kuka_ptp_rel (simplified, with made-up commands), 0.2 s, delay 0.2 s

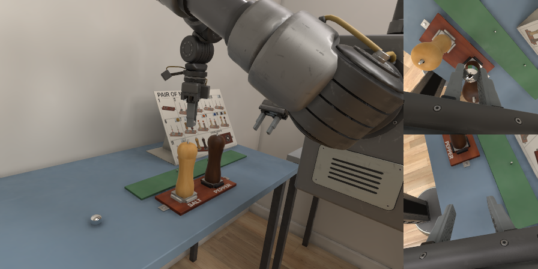R joints 113 64 -118 124 -41 21 -109, 440 -243 163, 5 64 -76, 100 -8 0, 52. L joints 121 11 -112 101 -69 27 32, 502 88 214, 0 0 -100, 53 -85 0, 23. Torso joints 729. Camera -19 605 392, 65 -71 -28, -72 -69 9

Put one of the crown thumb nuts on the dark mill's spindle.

R: PTP_REL {A1 0.01, A2 0.01, A3 0.01, A4 0.11, A5 0.01, A6 -0.09, A7 0.05}
L: PTP_REL {A1 -0.90, A2 -2.75, A3 2.55, A4 1.57, A5 0.14, A6 -1.16, A7 12.98}
L: GRIP(0.2)
